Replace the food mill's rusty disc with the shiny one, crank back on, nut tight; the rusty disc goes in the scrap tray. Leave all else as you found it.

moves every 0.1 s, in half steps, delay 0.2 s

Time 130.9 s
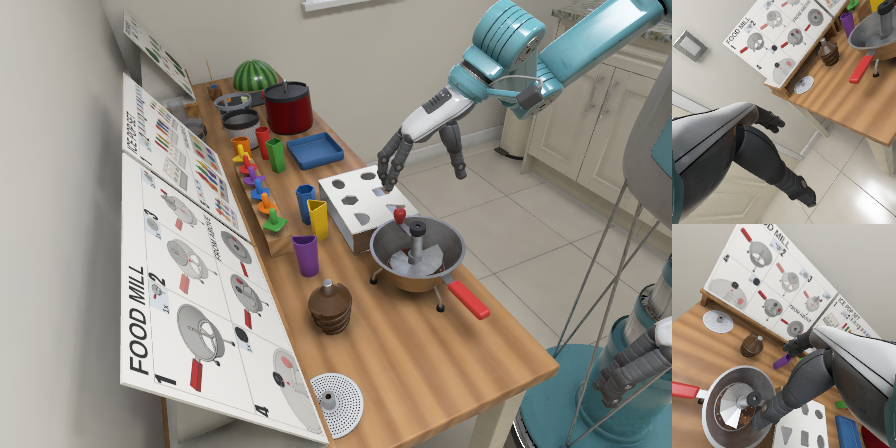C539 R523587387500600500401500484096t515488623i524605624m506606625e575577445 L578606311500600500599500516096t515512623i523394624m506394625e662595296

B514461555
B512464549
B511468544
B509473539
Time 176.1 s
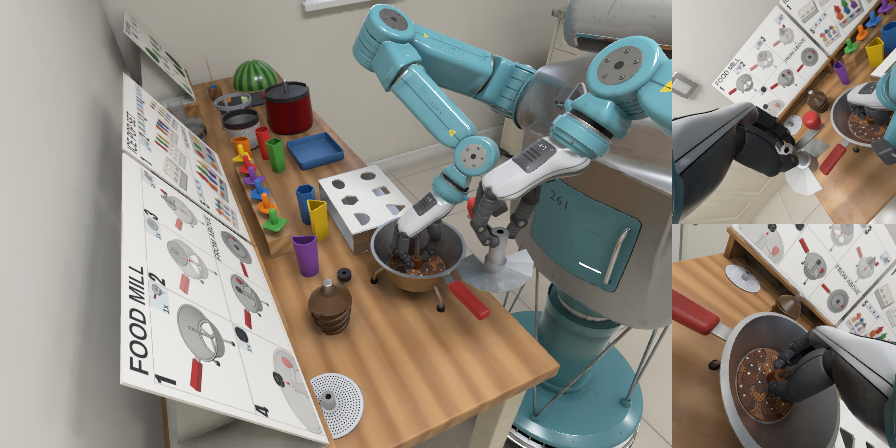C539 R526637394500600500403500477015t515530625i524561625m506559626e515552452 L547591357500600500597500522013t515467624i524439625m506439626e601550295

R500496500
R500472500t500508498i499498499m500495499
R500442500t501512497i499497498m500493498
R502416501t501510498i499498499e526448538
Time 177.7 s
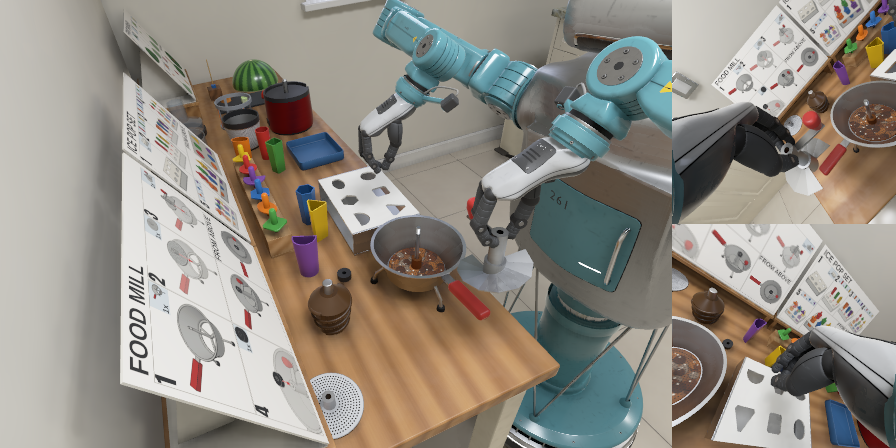C539 R509604434500600499400500496000t515540624i524554625m506551625e531564509 L547591357500600500597500522013t515467624i524439625m506439626e601550295

R447506627502516501500t501510497i499496498m499495498
R447506627502516501500t501510496
R445504627502518501500t500503499i500499500m500498499
R445504627502518501500
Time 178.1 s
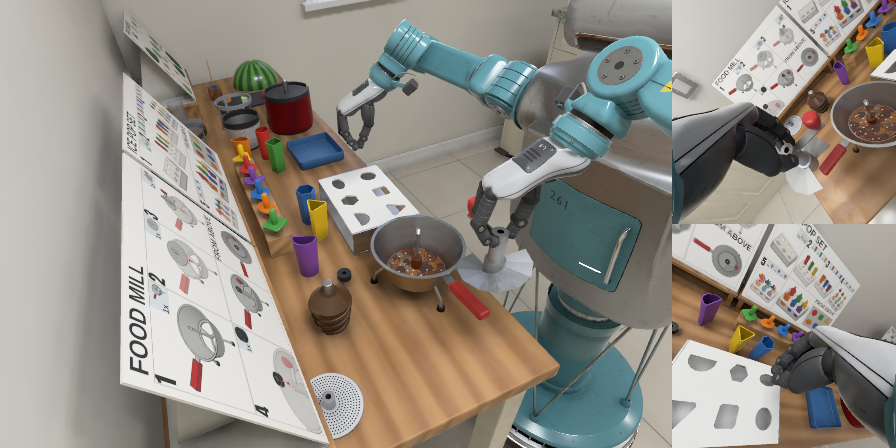C539 R498606461500600499400500508000t516543624i524551625m506550625e546584524 L547591357500600500597500522013t515467624i524440625m506439626e601550295

R445504627502518501500
R447504627502518501500
R447504627502518501500
R445504627502518501500
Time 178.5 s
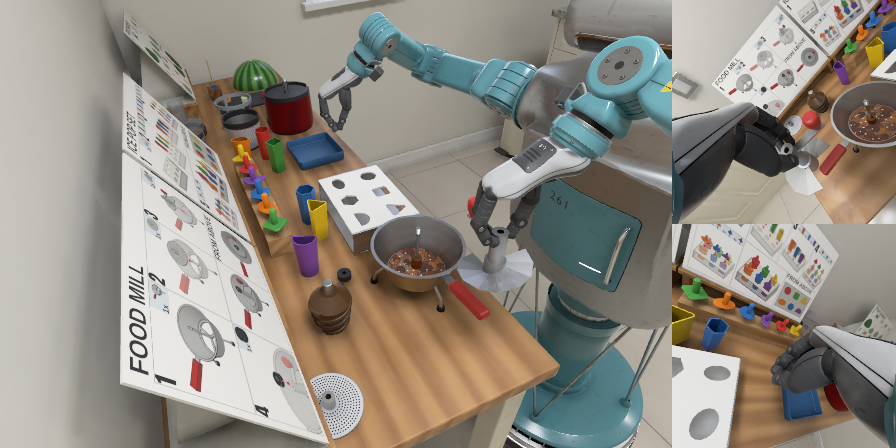C539 R487607487501600499402501521000t515542624i524552625m506550625e556593528 L547591357500600500597500522013t515467624i524440625m506439626e601550295

R445506627504518501500e504508500
R445510627503518503500
R448522619501518503500
R458556593502518501500
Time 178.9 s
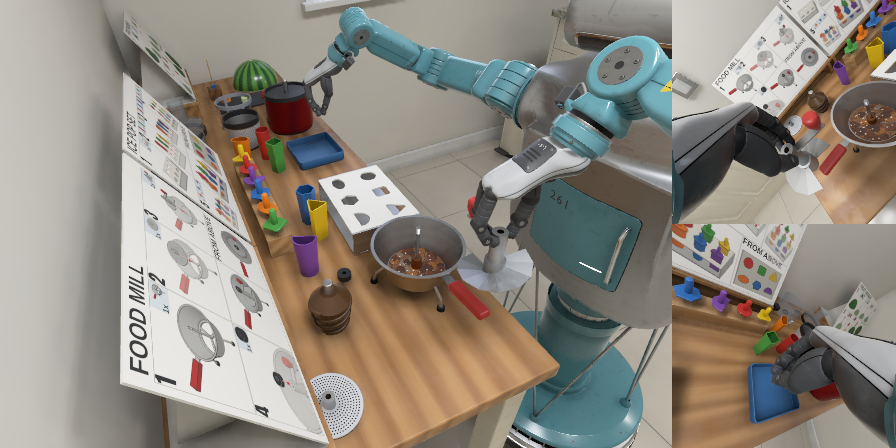C539 R476608514501600499406501533000t515542624i524552625m506550625e559595529 L547591357500600500597500522013t515467624i524440625m506439626e601550295

R470584561504518501500
R484586530503514503500e518520503
R494568510501510503500
R496536499
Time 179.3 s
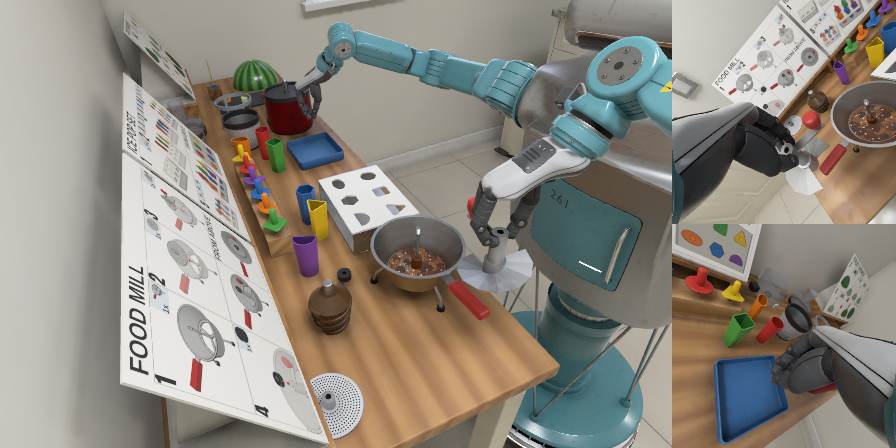C539 R470623528501600500410501544000t515542624i524552625m506550625e561596529 L547591357500600500597500522013t515467624i524440625m506439626e601550295

R498512499
hold
hold
R506494474500496500500t500502499m500499499
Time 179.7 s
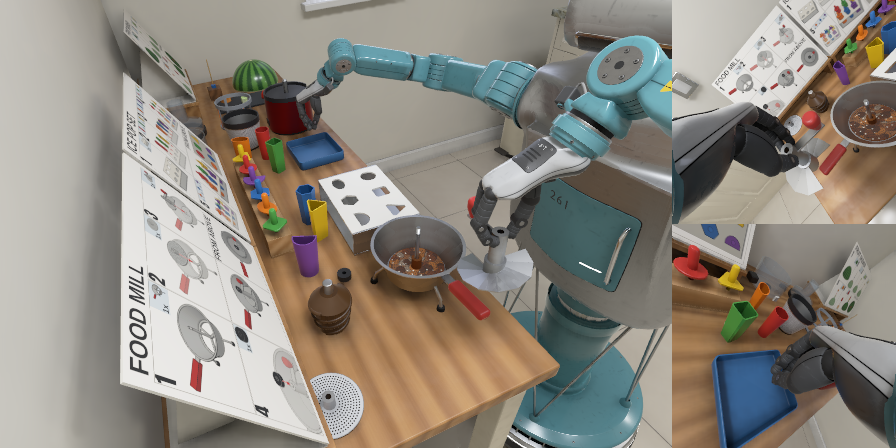C539 R470628528500600500411500546000t515542624i524552625m506550625e562597529 L547591357500600500597500522013t515467624i524440625m506439626e601550295

R513486445500492500500t500495501i500506501m500506501
R520476415500490500500t500483501i502517501m501519501
R524468393500486500500t500475500i500524500m501522500e492494499
R527466380500484500500t500479500i499520500m500521500e479494494
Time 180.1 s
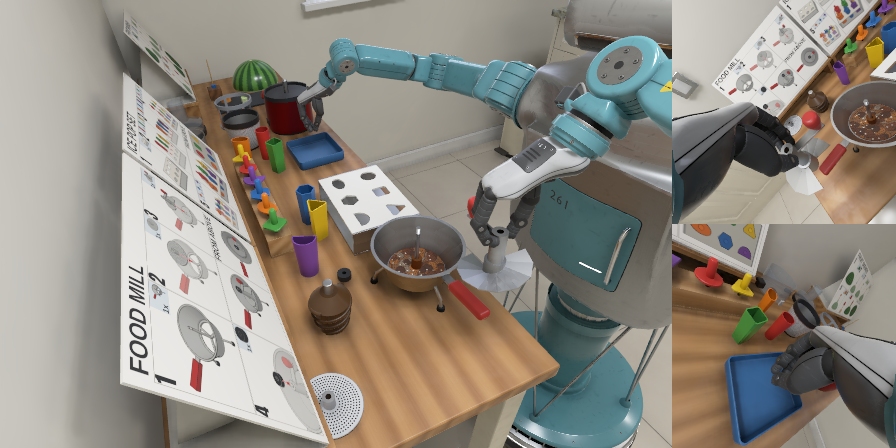C539 R472625518500600500409500541007t515536625i524558626m507557626e562597530 L547591357500600500597500522013t515467624i524440625m506439626e601550295

R528466376500484500500
R530464377500482500500m499506500
R531466375498482499500
R533468375499482497500
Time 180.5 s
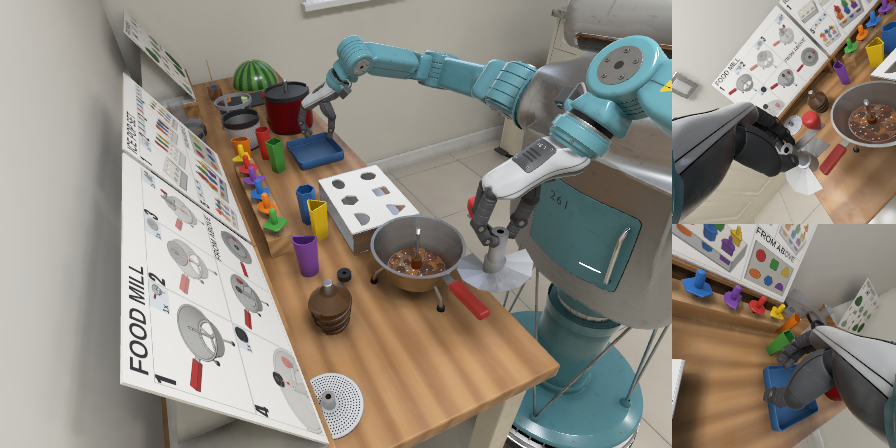C539 R478618493499600501405499530047t515516625i524578626m507578626e557593528 L547591357500600500597500522013t515467624i524440625m506439626e601550295

R535472376499482497500
R539474376498482499500
R543478377498482499500
R548480379501482498500
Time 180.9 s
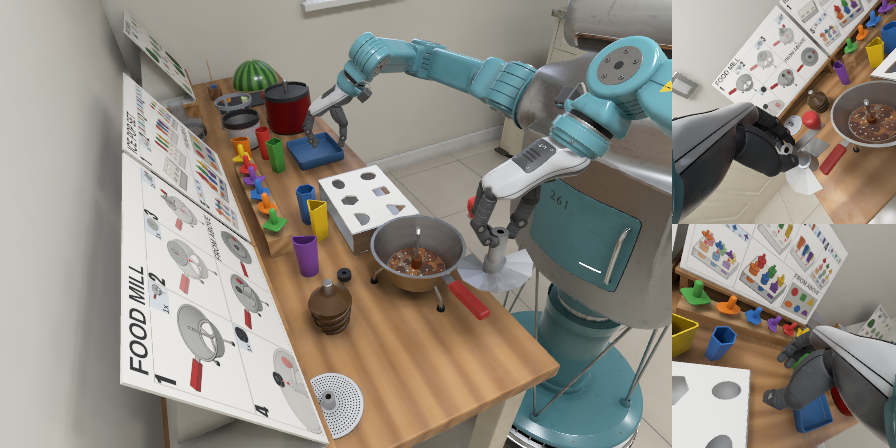C539 R486612467499600500402499518048t515515625i524578626m506578626e546584524 L547591357500600500597500522013t515467624i524440625m506439626e601550295

R552484381501482498500e439436447 Lt504480493
R556488382498482499500e443430437
R560492384498482499500e444432429
R565498386498482499500e445436415
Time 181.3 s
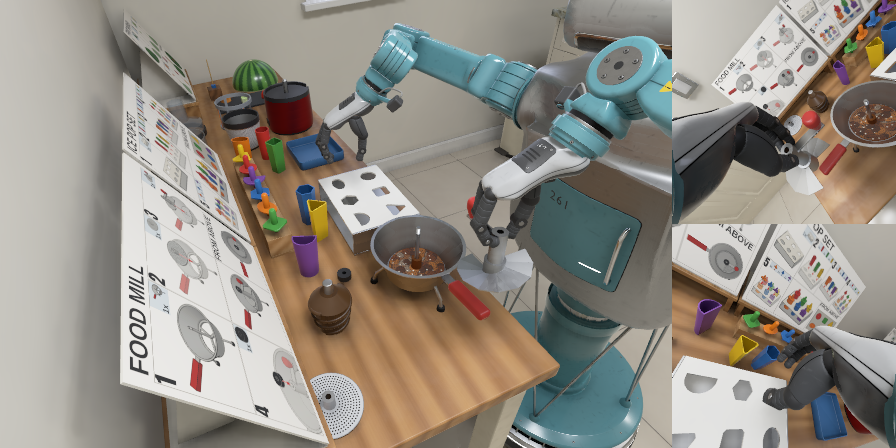C539 R497608441500600501400500505048t515515625i524578626m506578626e532570512 L547591357500600500597500522013t516467625i524440625m506439626e601550295

R569500387498480499500e451436404
R570502390498480499500e459438390
R570502390500482500500e462444381
R570504390498482499500e473452376
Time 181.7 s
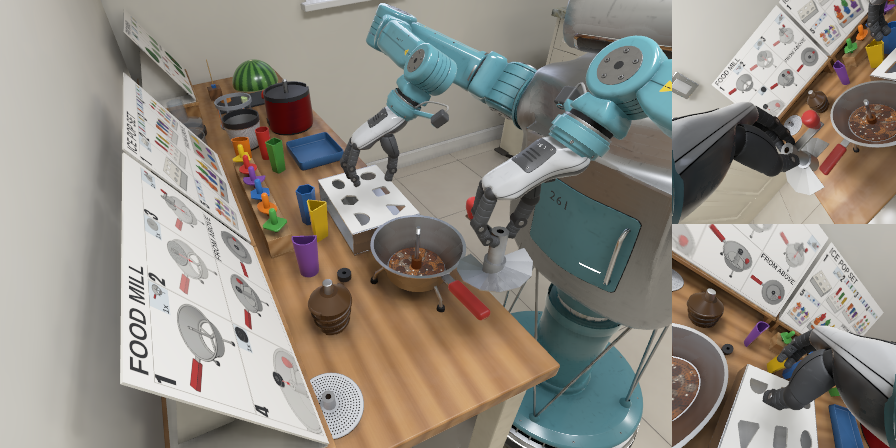C539 R511608418499600501400499491048t515515625i524578626m506578626e522557492 L547591357500600500597500522013t516467625i524439625m506439626e601550295

R565506397499482497500e484462380
R551514423499486497500
R531520452498490499500
R515518478
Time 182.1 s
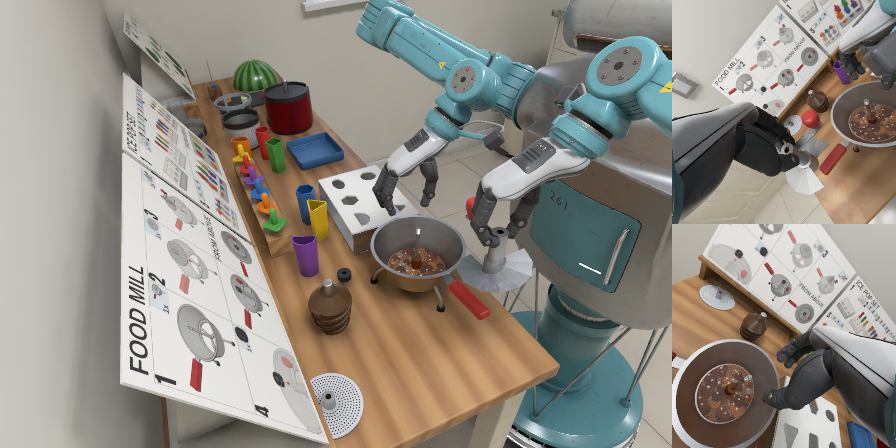C539 R524610397500600501402500480048t515515625i524578626m506578626e517548467 L547591357500600500597500522013t516467625i524439625m506439626e601550295

hold
hold
hold
Lt502480493m500510496
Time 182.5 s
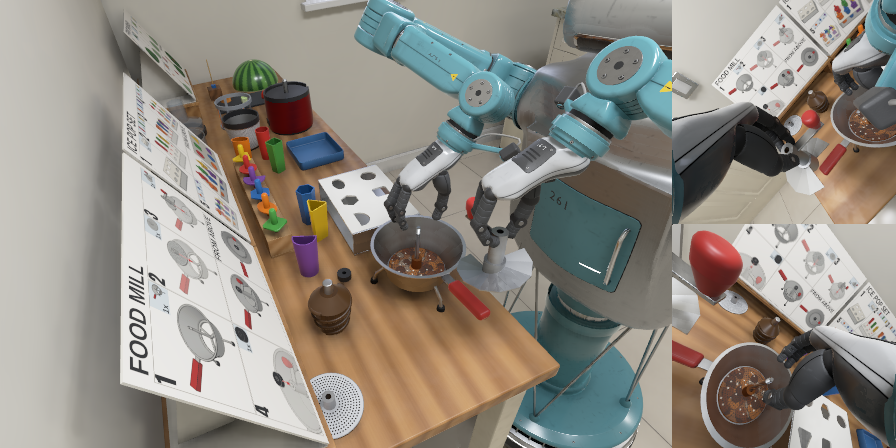C539 R526612394500600500403500477048t515515625i524578626m506578626e517549463 L547591357500600500597500522013t516467625i524439625m506439626e601550295

R500504500t500505500i500496500m500497500
R500524500t500507500i500494500m500495500
R497548501t500507500i500494500m500495500
R497572501t500505500i500493500m500495500
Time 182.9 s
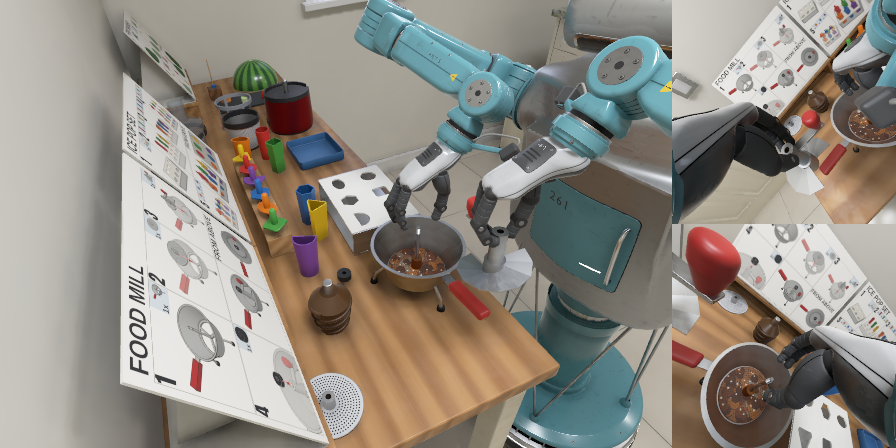C539 R526614394500600500403500477041t515519625i524575626m506576626e516550463 L547591357500600500597500522013t516467625i524440625m507439626e601550295

R500586500t500505500i500493500m500495500e480542473
R502578501t500505500i500493500m500494500e483536472
R500560500t500505500i500493500m500494500
R500542500t500505500i500493500m500494500
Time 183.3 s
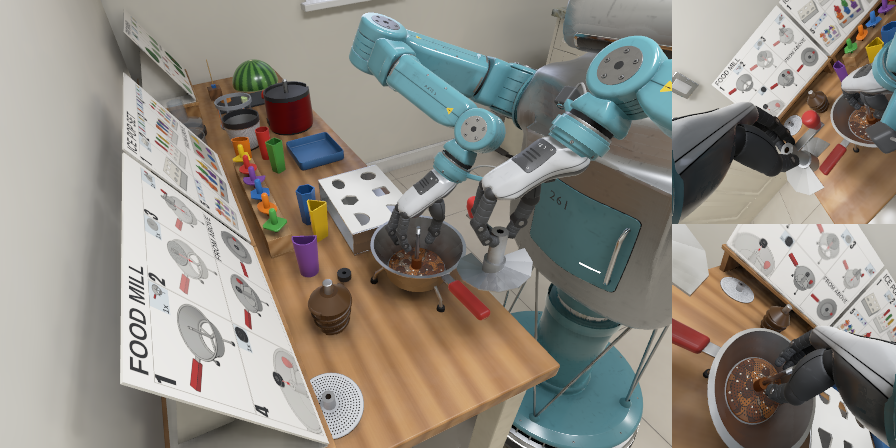C539 R526630394500600500403500477027t516525625i524566626m506569626e513558458 L547591357500600500597500522013t516467625i524440625m507439626e601550295

R500532500t500505500i500493500m500494500
R500518500t499505500i500493500m500494500
Rt499500499i500498499m500494499
Rm500494500
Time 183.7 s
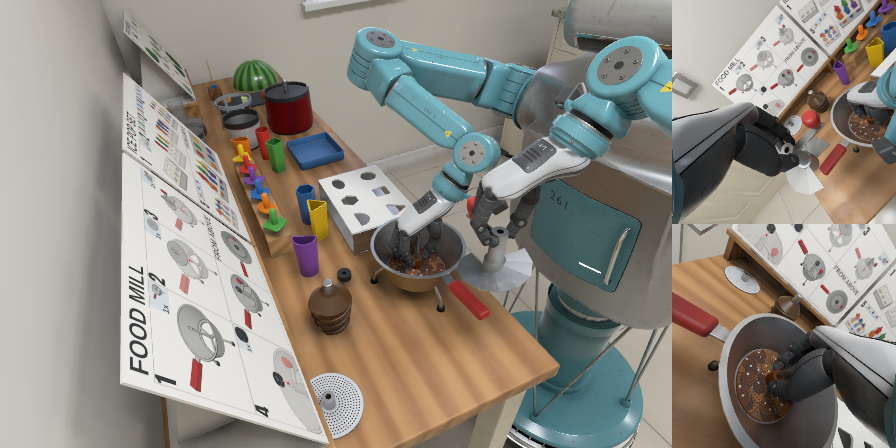C539 R526637394500600500403500477015t515530625i524559627m506562626e511563455 L547591357500600500597500522013t516467625i524440625m507439626e601550295

Rt500505499i500495499m500499500
Rt501512497i499492498m500498498
Rt501515497i499491498m500496497
R500496500
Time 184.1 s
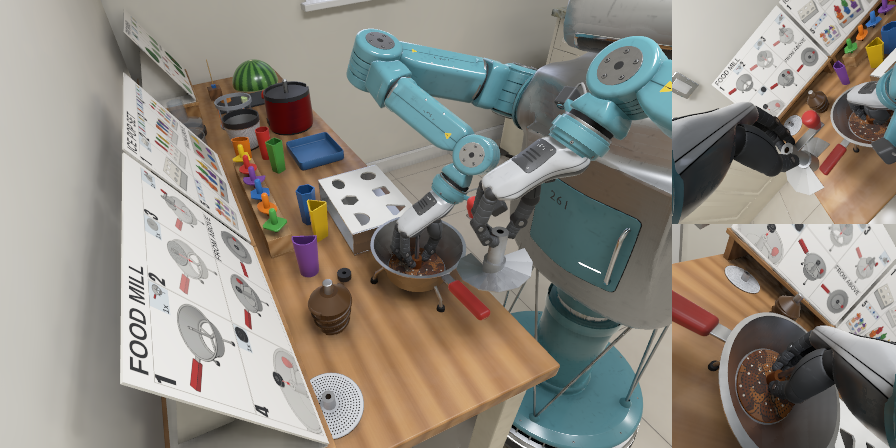C539 R526637394500600500403500477013t515531624i525557626m506560626e511563455 L547591357500600500597500522013t516467625i524440625m507439626e601550295

R499478502m500495498
R499456502
R500436500t502512496i497492497
R500424500t502513496m499494497e520452521
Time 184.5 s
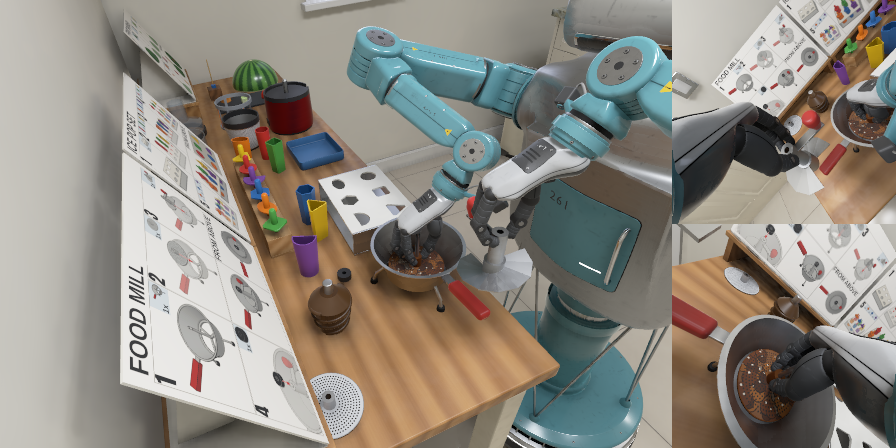C539 R526633394500600500403500477011t515532625i525557626m507560625e512560457 L547591357500600500597500522013t516467625i524440625m507439626e601550295

R500420500t502512496
R500420500m499495498
R500428500
R500438500
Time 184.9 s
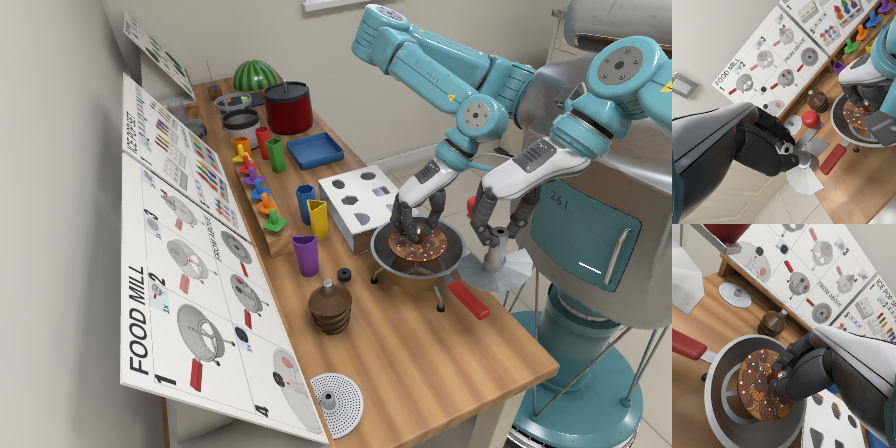C539 R526616394500600500403500477011t515532624i524557626m506559625e516551462 L547591357500600500597500522013t516467625i524440625m507439626e601550295

R500462500t501513497
R500486500t502514496i498491497m500494498
R500498500t502516495i498490496m500493497
Rt502517495
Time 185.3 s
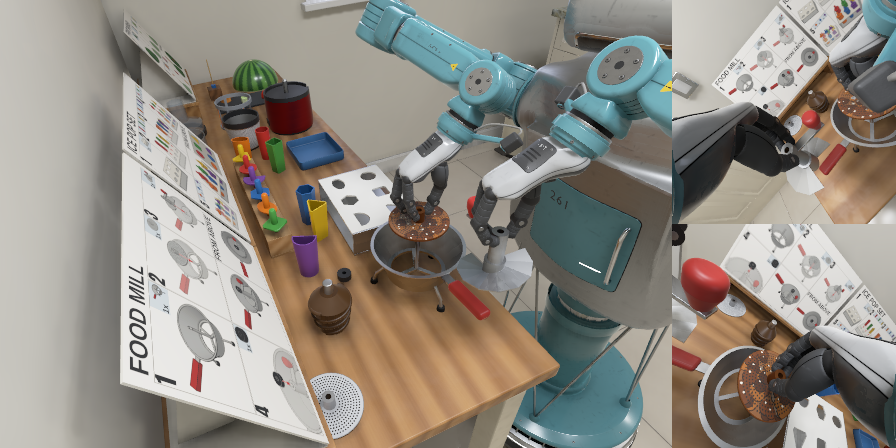C539 R526608394500600500403500477011t515532625i524557626m506559625e518548464 L547591357500600500597500522013t516467625i524440625m507439626e601550295

R499500504
R485500522502504501500
R470500544502508501500e503506553
R453498572500512500500e509518589
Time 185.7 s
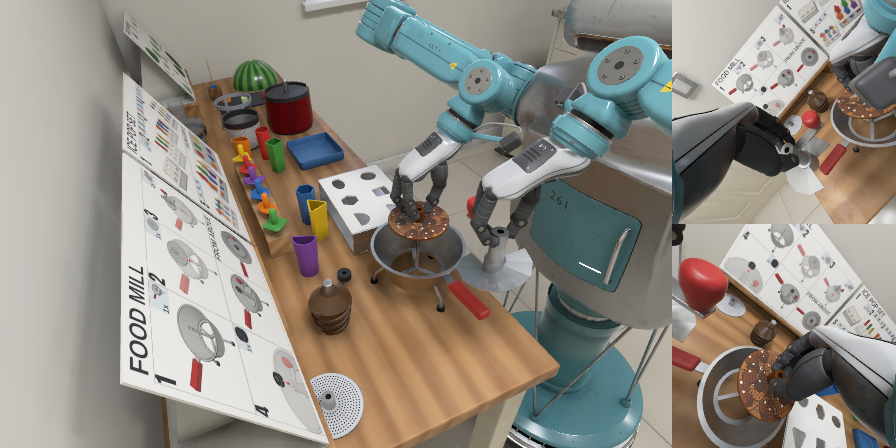C539 R525608396500600500402500478010t515532625i525556626m506559625e518548466 L547591357500600500597500522013t516467625i524440625m507439626e601550295

R441496593500516500500e515532613
R432496605500518500500
R431498608500518500500
R432498609500518500500
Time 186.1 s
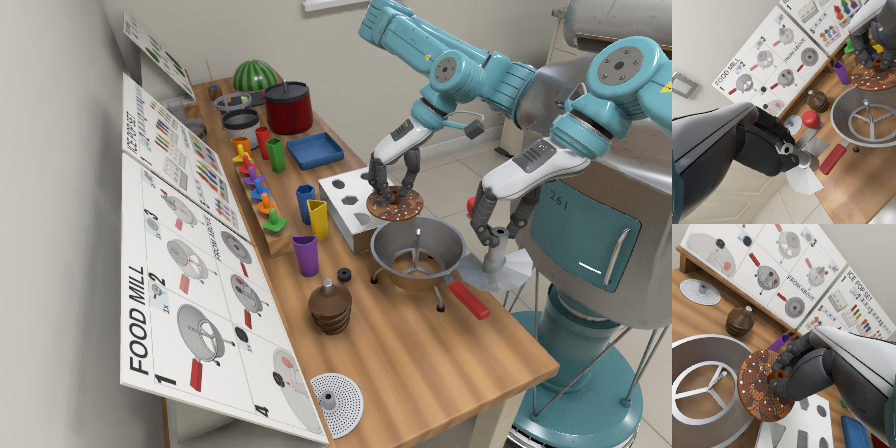C539 R513607414500600500401500489010t515532625i525556626m506559625e521555488 L547591357500600500597500522013t516467625i524440625m507439626e601550295

R434498610502518501500
R436498610502518501500
R440500612502518501500
R443500615502518501500
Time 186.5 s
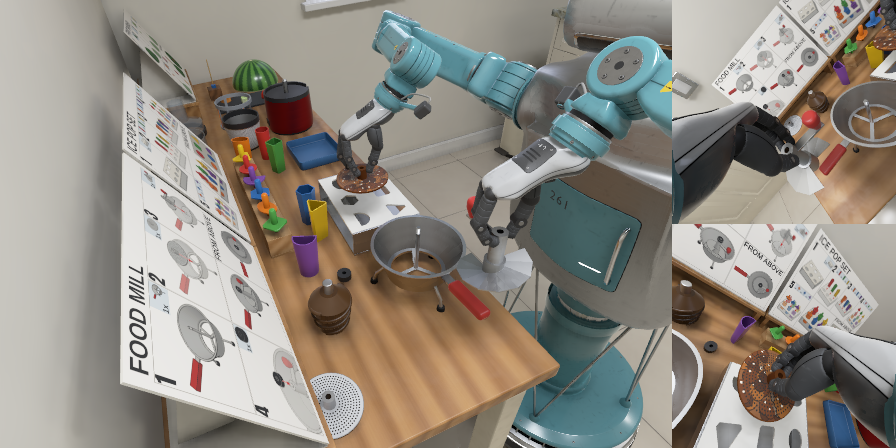C539 R499607437500600500400500502010t515532625i525556626m506559625e530568509 L547591357500600500597500522013t516467625i524440625m507439626e601550295

R447502617502516501500
R452502619499516502500
R456502620499516502500
R460502620502516501500e551546530
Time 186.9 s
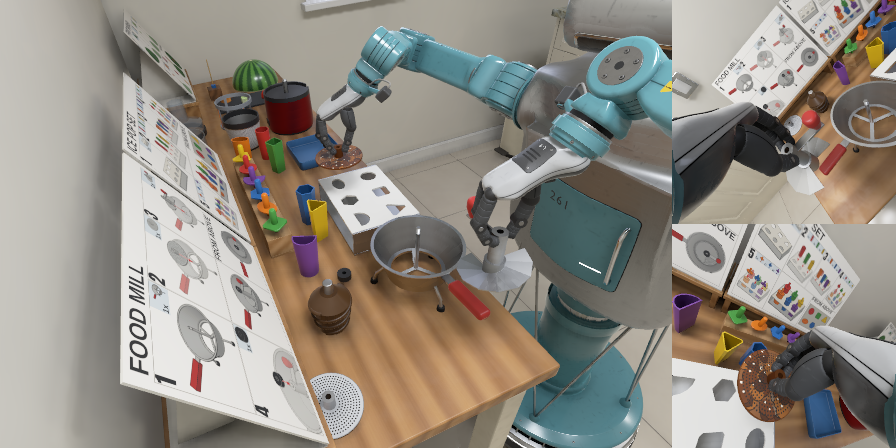C539 R488608462500600500401500514010t515532625i525556626m506559625e543581522 L547591357500600500597500522013t516467625i524440625m507439626e601550295

R462504620502516501500e543544521
R464504621502514501500e538542517 Le503492503
R468504623502514501500e535534514
R472504624502514501500e527526508
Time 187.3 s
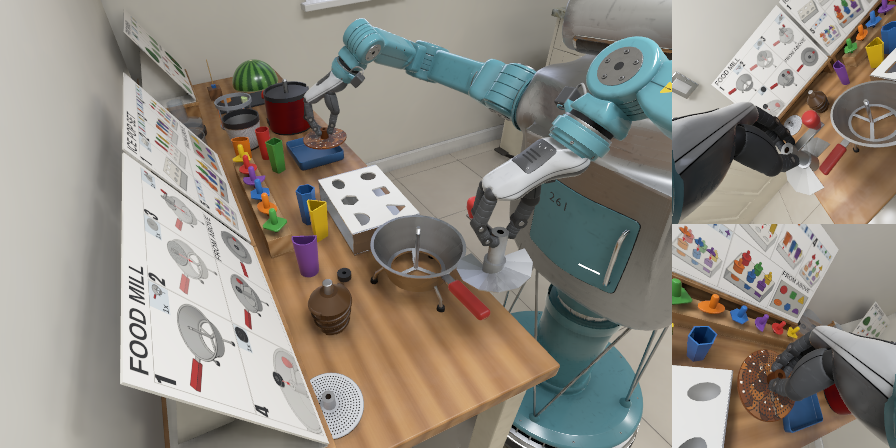C539 R479609487501600500403501525010t515532625i525556626m506559625e552590527 L547591357500600500597500522013t516467625i524440625m507439626e601550295

R472508624502514501500
R470510623501514503500
R472520618501514503500
R478548592502516501500
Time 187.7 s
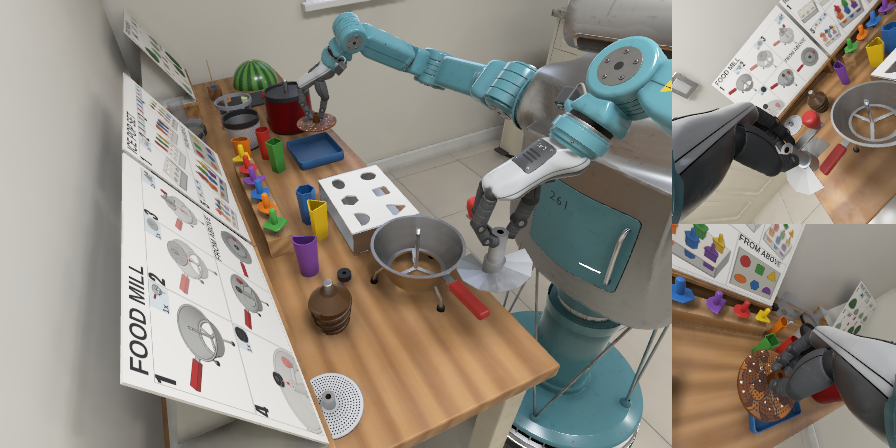C539 R473610514500600500406500534010t515532625i525556626m506559625e557595528 L547591357500600500597500522013t516467625i524440625m507439626e601549295

R485576563502516501500e516520502
R490576531502514501500
R497560507499508502500i497489496
R499532497499504502500
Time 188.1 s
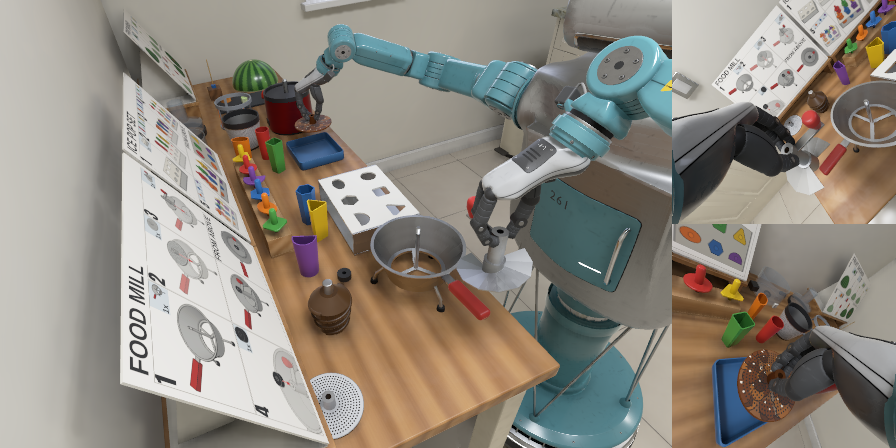C539 R470623529501600501410500544010t515532625i525556626m506559625e560597529 L547591357500600500597500522013t516467625i524440625m507439626e601549295

R501512498
hold
hold
hold
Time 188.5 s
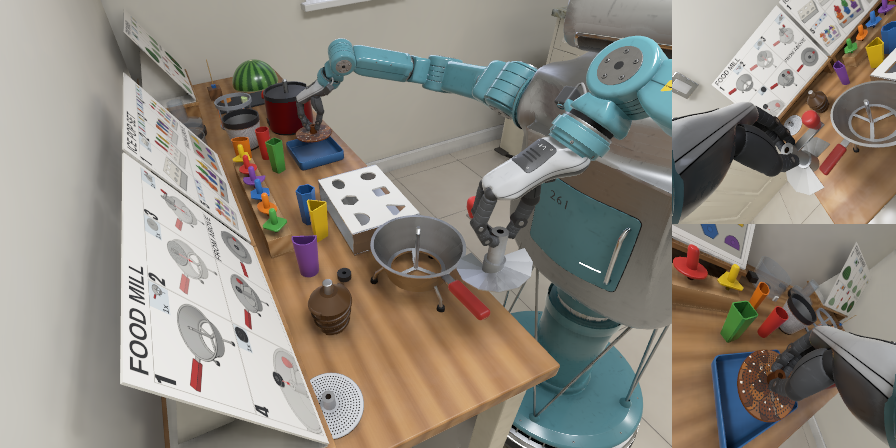C539 R470628528500600500411500546010t515532625i525556626m506559625e562598529 L547591357500600500597500522013t516467625i524440625m507439626e601549295

hold
R497526503
R495556507
R496572511e506510500
R496568509e507516498
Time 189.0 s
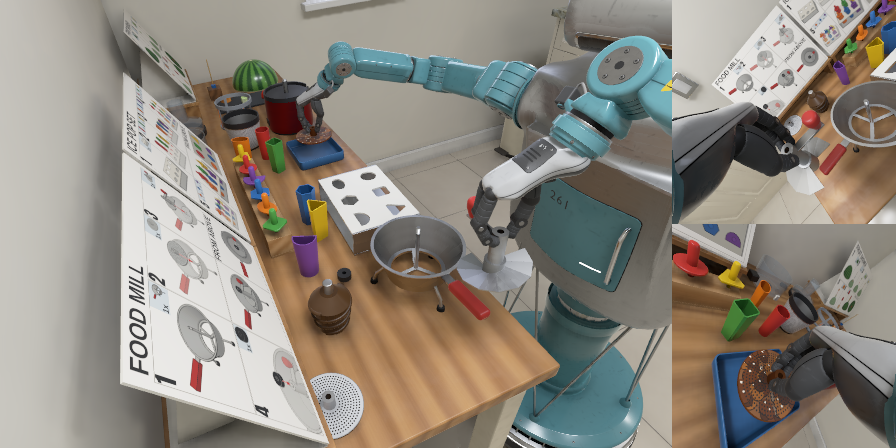C539 R469633529500600500411500546010t515532625i525556626m506559625e562599529 L547591357500600500597500522013t516467625i524440625m507439626e601549295

R498554506
R499538502
R499520502
R500506500
